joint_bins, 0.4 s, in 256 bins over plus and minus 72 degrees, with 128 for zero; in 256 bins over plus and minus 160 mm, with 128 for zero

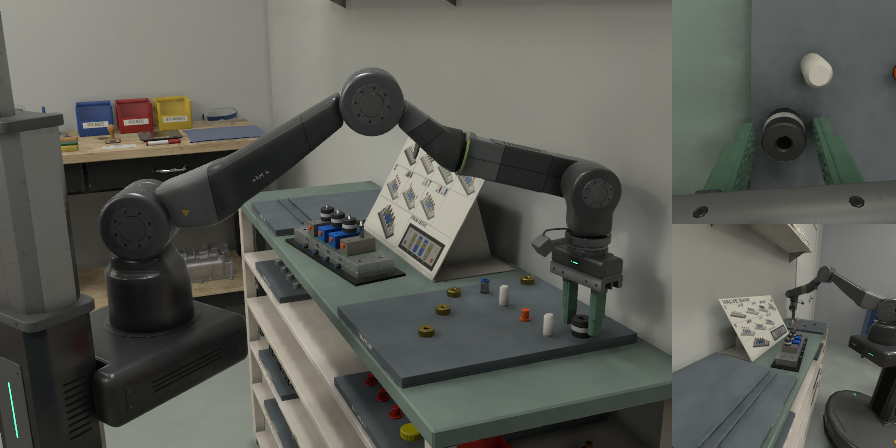R joints 55 71 33 0 76 -29, 425 -634 42, 0 0 -100, 43 90 0, 44. Torso joints 492. Base. Camera -715 -1007 548, 76 58 -28, 60 -80 -3

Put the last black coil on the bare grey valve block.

128 128 127 128 129 128 0 128 128 128 128
